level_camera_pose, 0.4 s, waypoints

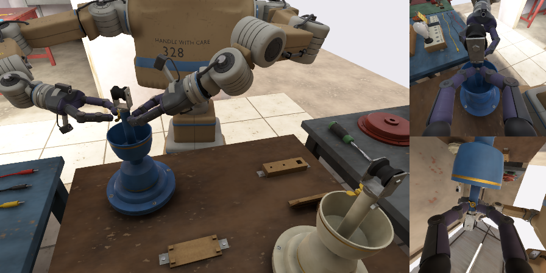R -211 281 457, 97 14 -19, 17 15 97, 13, tips 0 -25 146, 0 4 144. L -153 277 435, -86 49 13, 16 1 99, 5, tips 0 11 146, 0 -11 146. Base. Camera 1263, 0 61 80, 100 -1 0
R447570364597514481517515597013t500500500i500500500 L462569359414549513516501599005t500500500i500500500 B500500500

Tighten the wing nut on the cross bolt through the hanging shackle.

R450569364597514480523467591013 L462569359414549513516501599000t500490496i500515493
